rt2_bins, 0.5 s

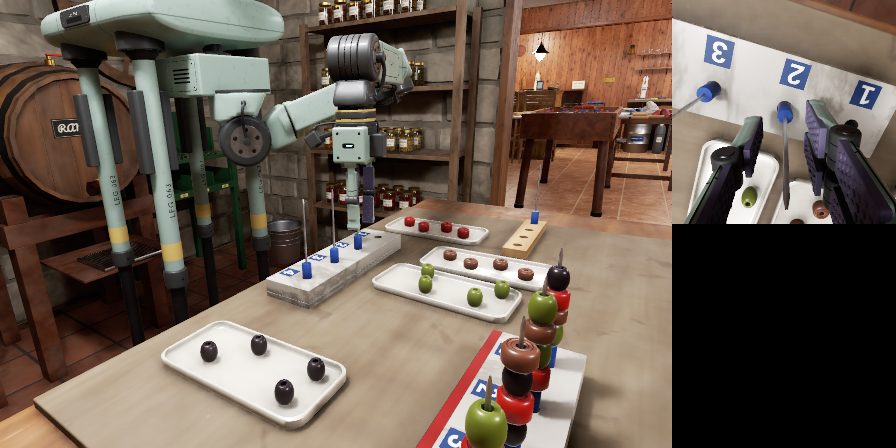R 580 -89 99, 0 0 -100, -28 96 0, 32. Base. Camera 942 -661 291, -55 78 -29, 82 57 -3

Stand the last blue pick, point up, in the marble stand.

0 136 140 213 128 128 141 187 128 128 128
